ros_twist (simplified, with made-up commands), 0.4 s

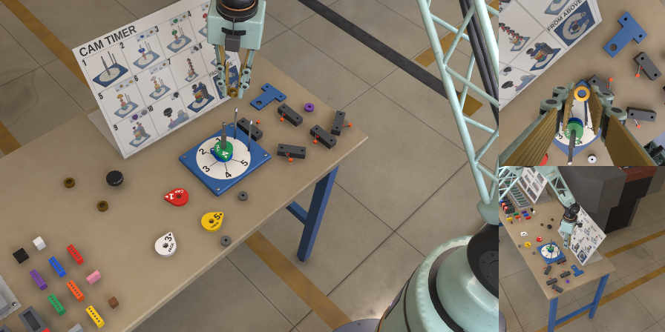R 755 -47 949, 2 -1 -100, -77 -64 -1, 25. Camera 85 585 1860, 41 -43 -80, -68 -73 5

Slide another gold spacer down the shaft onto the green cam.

twist: {linear: {x: -0.123, y: 0.158, z: 0.112}, angular: {x: -0.01, y: 0.02, z: -1.11}}
gripper: {position: 0.014}
